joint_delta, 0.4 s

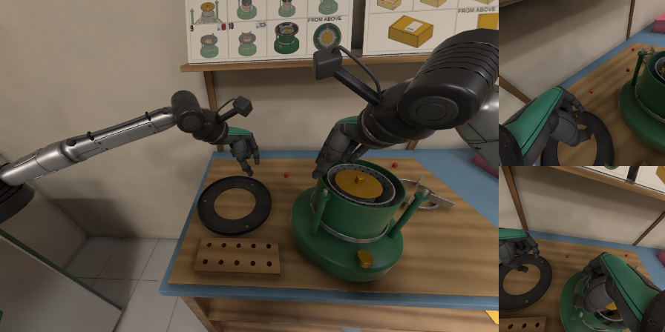R joints 74 29 -46 123 50 -104 82, 469 -15 242, 1 36 -93, 99 -12 -4, 21, tips 15 22 124, 15 71 126, 6 44 74, -10 40 66, -21 39 60. L joints 88 64 -72 118 74 -62 59, 520 141 176, -4 -36 -93, -100 7 1, 21, tips 15 -22 124, 15 -72 126, 6 -44 74, -10 -40 66, -21 -39 60. Torso joints 220. Base. Head 17 29. Camera 155 27 463, 75 26 -60, 29 -96 -5

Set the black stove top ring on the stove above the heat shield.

R615402255458440486778500t500500500i500500500m500500500r500500500l500500500 L438549499351688590108499t500500500i500501500m500500501r500500500l500500500 T499 B500500500
